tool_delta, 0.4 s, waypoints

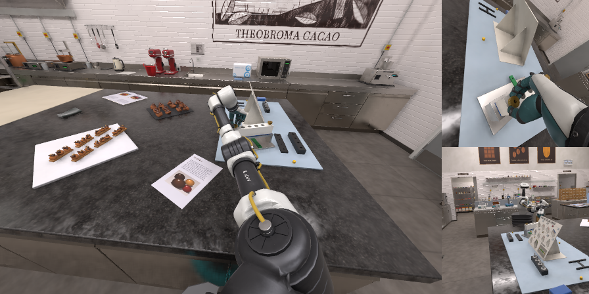R 94 396 770, 0 100 1, 67 0 75, 20, tips 15 30 124, 25 64 126, 6 66 126, -10 42 56, -22 42 51. Base. Head -58 34. Camera 563, 2 58 81, 100 -3 0

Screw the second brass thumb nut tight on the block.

R498500500500500451510t500495500i500504500m500504500r501499501l500499501 B500500500
